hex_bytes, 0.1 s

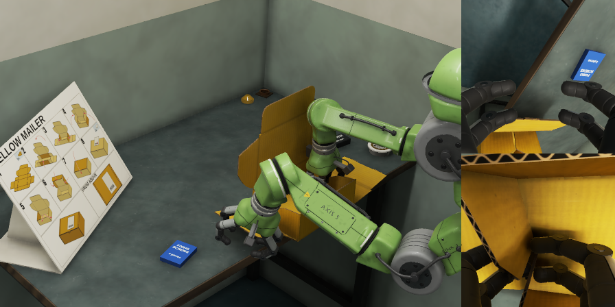R 279 1070 1643, 9 99 12, -68 16 -72, 0, tips 18 -16 129, 18 0 122, -18 2 122, -18 -15 131. L 57 990 1311, -26 91 33, -92 -34 21, 48, tips 19 32 131, 18 -32 131, -18 -32 130, -18 32 131. Base. Camera 1876, 2 50 86, 100 -3 0

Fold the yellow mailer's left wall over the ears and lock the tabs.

800800800800800800FFF80080080080080080080080080080080080081A7D88497F97FC7F3A00800800800800800800800800800800800800800800800
